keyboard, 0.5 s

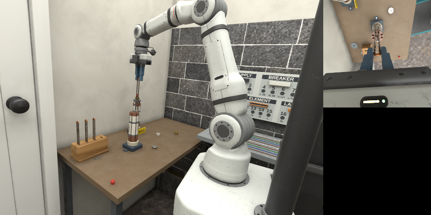R -112 62 903, -1 100 -2, 80 0 -60, 17. Base. Camera 450, 2 23 97, 100 -9 0

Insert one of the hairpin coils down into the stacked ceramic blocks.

> d1 f10 x6
